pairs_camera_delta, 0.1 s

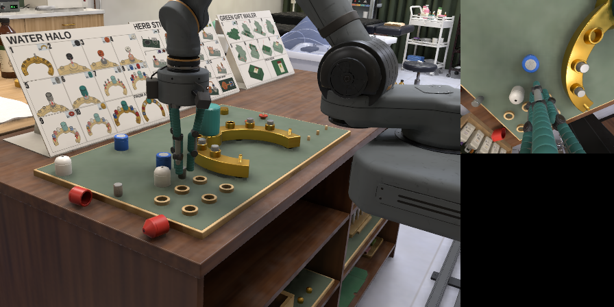R -99 24 1016, -4 94 35, 31 -32 90, 17. Base. Camera 426, 4 -94 -35

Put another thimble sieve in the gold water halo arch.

position x=+0 y=+0 z=+0 rotation rx=+0.1 ry=-0.1 rz=+0.1 grip=-6
